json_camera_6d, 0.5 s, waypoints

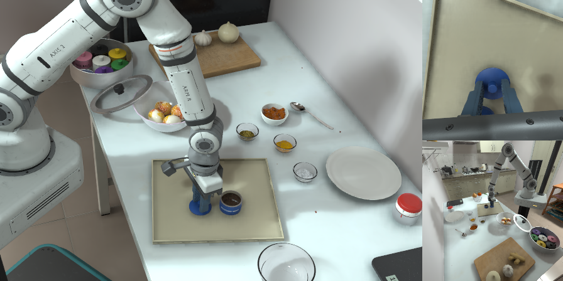R -26 150 1407, -7 74 67, -46 -62 63, 26. Base. Camera 1086, 7 -74 -67
{"arm": {"position": [-0.026, 0.150, 1.407], "rotation": [-0.886, 0.265, -0.380, -0.458, -0.623, 0.634], "gripper": 0.026}, "base": [0.000, 0.000, 0.000]}

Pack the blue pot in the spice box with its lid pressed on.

{"arm": {"position": [-0.025, 0.148, 1.405], "rotation": [-0.887, 0.268, -0.376, -0.457, -0.627, 0.631], "gripper": 0.000}, "base": [0.000, 0.000, -0.001]}
